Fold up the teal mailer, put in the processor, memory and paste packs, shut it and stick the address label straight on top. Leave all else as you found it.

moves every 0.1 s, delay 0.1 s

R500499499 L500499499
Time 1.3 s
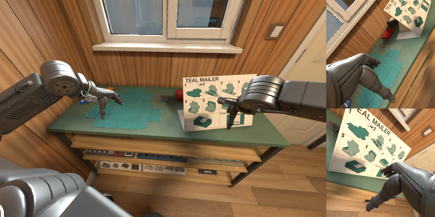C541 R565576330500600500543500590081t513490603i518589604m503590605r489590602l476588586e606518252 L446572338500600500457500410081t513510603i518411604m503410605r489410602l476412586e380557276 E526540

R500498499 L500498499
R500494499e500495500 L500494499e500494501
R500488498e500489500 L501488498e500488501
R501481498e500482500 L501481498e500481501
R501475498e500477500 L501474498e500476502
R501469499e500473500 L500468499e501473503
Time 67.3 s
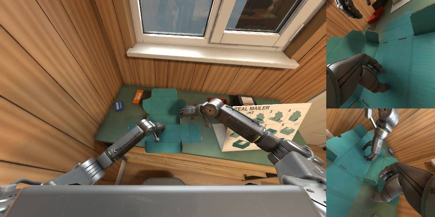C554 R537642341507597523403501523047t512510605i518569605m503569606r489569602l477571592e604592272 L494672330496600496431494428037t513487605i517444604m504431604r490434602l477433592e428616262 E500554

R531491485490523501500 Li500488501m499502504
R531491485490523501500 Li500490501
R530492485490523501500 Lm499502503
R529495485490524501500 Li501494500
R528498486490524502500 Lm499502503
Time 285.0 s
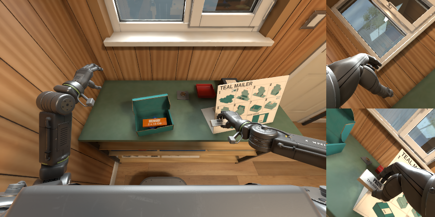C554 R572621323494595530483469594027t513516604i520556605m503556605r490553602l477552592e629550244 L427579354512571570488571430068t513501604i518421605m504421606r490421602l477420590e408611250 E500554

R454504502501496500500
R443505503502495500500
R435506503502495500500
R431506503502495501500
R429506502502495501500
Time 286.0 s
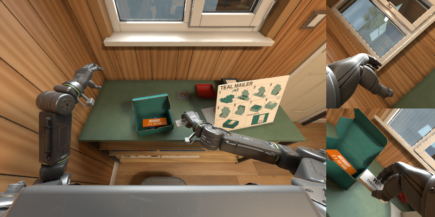C554 R523626326489594533471465589027t513516604i520556605m503556605r490553602l477552592e607591267 L427578354512571569488570430068t513501604i518421605m504421606r490421602l477420590e408611250 E500554

R432505503502495501500i497479491m500491497e445533529
R435505502502495501500
R445504502502495501500
R456503501i501480492
R472501500
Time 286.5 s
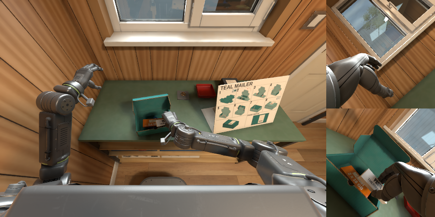C554 R500628327487593534466463586027t513516604i516556605m503556605r490552602l477552592e590601276 L427579354512571570488571430068t513501604i518421605m504421606r490421602l477420590e408611250 E500554

hold
R495500499
hold
hold
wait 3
R502500499
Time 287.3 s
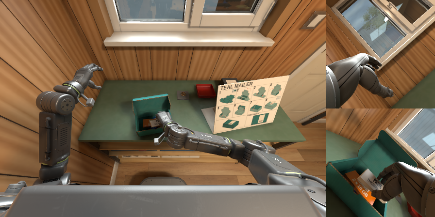C554 R495628327486593535465462586027t513516604i519556605m503556605r490553602l477552592e584603277 L427579354512571570488571430068t513501604i518421605m504421606r490421602l477420590e408611250 E500554

hold
hold
Rt501533489i498479492r500496499
R501499499
hold
hold
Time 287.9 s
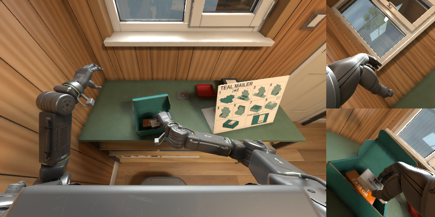C554 R495629327486593535465462586027t513516605i518556605m503556605r490552602l477552592e584603277 L427579354512571570488571430068t513501604i518421605m504421606r490421602l477420590e408611250 E500554

R492502509498500499500
R483506520495500498500
R474511530491500496500e467496527
R471516533488500495500e461494529
R476525527485500494500e464494525
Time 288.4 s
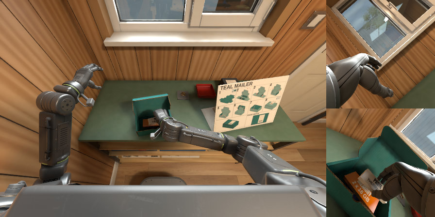C554 R489632335489596527464471588027t513516605i518556605m503556605r490552602l477552592e576603284 L427579354512571570488571430068t513501604i518421605m504421606r490421602l477420590e408611250 E500554

R484533518483501493500e469495518
R492534509482501493500
R497531503484500494500
R499524501488500496500
R500519500t500533488m501492497
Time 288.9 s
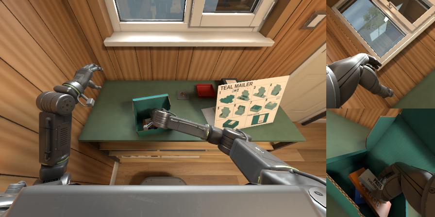C554 R485644339498600507463492592027t513516605i518556605m503556605r490552602l477552592e567602288 L427579353512571570488571430068t513501604i518421605m504421606r490421602l477420590e408611250 E500554

R500511500496500499500
Rt503532489i499484495
R502508499
R502508499499500499500
hold
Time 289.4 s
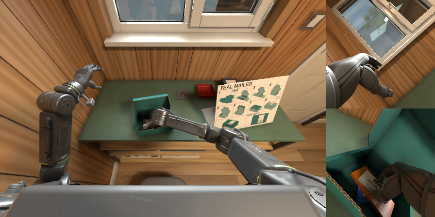C554 R484646340498600503462496593024t513517604i517553605m503555604r490553603l477552592e565602290 L427579354512571570488571430068t513501604i518421605m504421606r490421602l477420590e408611251 E500554

hold
R502501499t502525493i500489496m500495498 L503511501496505502500t500503500i500497500m500496500r500496500l500497499
R502493499t501509499i500496499m500498500r500499500 L505524502493509505500t500505500i500495500m500494500r500494500l500495498
R502484499t500499500i500501500m500501500r500501500 L507535502489514507500
R501476498501500500500t500498500i500501500r500501500l500502500 L508541501488516507500
R499471493507499503500t500498500i500501500m500502500r500503500l500503500 L509542500487517508500
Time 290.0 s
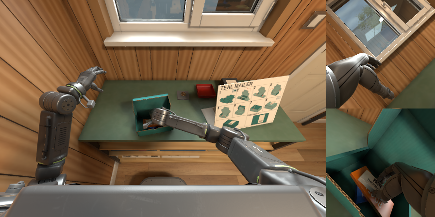C554 R485643339499600502463497593027t513516605i517555605m503556605r490553603l477552592e566601290 L429586354515577562477564427078t513506604i518416605m504415606r490415602l476416588e402607248 E500554

R497471488513498505500t500498500i500502500m500502500r500503500l500504500e512500497 L509544500487517508500
R496473485518497508500i500503500m500502500r500504500l500504500e514503492 L510544501486517508500
R495475484519497508500t500501500i500504500r500505500l500508500 L510545502486517508500
R497482488514498506500t500503500i501503500m500501500 L510545502486518508500e493489517
Rt500504500r500502499 L510545502487518508500
